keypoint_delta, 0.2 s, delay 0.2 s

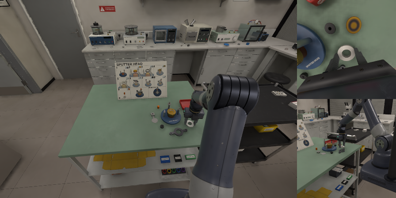R 279 630 495, 0 100 0, 99 0 -12, 49. Base. Head 3 40. Camera 649, 0 65 76, 100 0 0

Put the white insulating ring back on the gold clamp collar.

R501491501505500498493500500 B500500500
